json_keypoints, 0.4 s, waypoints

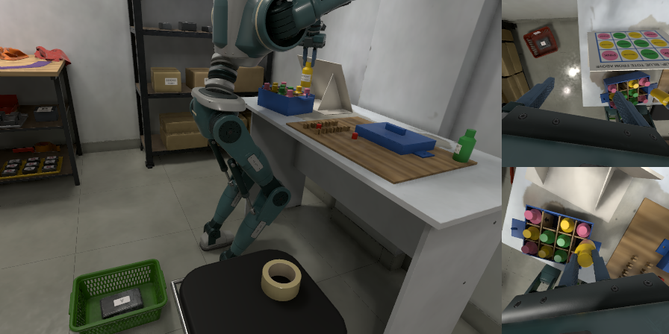R 337 15 978, 15 13 -98, 64 -77 -1, 25. L 482 352 1108, 1 0 -100, -26 -97 0, 110. Base. Camera -477 -1136 1119, 40 81 -43, 91 -41 7
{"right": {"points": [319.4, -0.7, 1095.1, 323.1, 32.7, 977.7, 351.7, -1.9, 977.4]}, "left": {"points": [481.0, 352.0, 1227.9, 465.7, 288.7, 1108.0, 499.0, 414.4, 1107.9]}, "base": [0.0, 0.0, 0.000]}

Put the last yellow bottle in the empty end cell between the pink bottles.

{"right": {"points": [305.9, 20.4, 1095.6, 311.2, 51.1, 978.4, 335.5, 25.8, 978.1]}, "left": {"points": [480.9, 351.8, 1228.1, 465.6, 288.5, 1108.1, 499.0, 414.1, 1108.0]}, "base": [0.0, 0.2, 0.000]}
